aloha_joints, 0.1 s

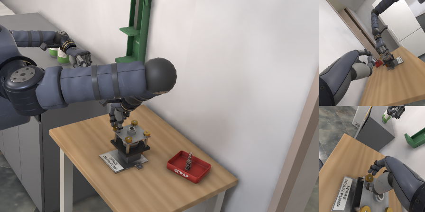R joints 108 38 -137 112 103 -15 -16, 459 -92 132, 1 0 -100, 29 96 0, 27, tips 15 26 124, 23 68 125, 7 68 125, -10 40 66, -21 39 60. L joints 39 56 -44 82 142 -72 -89, 501 222 200, 3 -64 -77, -3 77 -64, 0, tips 32 -78 95, 29 -109 121, 6 -40 64, -10 -38 59, -22 -37 55. Torso joints 797. Camera -302 -1082 958, 61 62 -50, 76 -64 12
[0.689, 0.984, -0.765, 1.434, 2.470, -1.257, -1.545, 0.00, 0.032, -0.078, 0.095, 0.029, -0.109, 0.121, 0.006, -0.040, 0.064, -0.010, -0.038, 0.059, -0.022, -0.037, 0.055, 1.887, 0.655, -2.390, 1.951, 1.802, -0.265, -0.281, 0.29, 0.015, 0.026, 0.124, 0.023, 0.068, 0.125, 0.007, 0.068, 0.125, -0.010, 0.040, 0.066, -0.021, 0.039, 0.060, 0.797]

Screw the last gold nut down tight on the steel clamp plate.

[0.689, 0.984, -0.765, 1.433, 2.470, -1.258, -1.546, 0.00, 0.033, -0.079, 0.094, 0.029, -0.110, 0.122, 0.006, -0.040, 0.064, -0.010, -0.038, 0.059, -0.021, -0.037, 0.055, 1.810, 0.701, -2.283, 1.922, 1.873, -0.365, -0.448, 0.29, 0.015, 0.026, 0.124, 0.023, 0.068, 0.125, 0.007, 0.068, 0.125, -0.010, 0.041, 0.066, -0.021, 0.039, 0.059, 0.798]
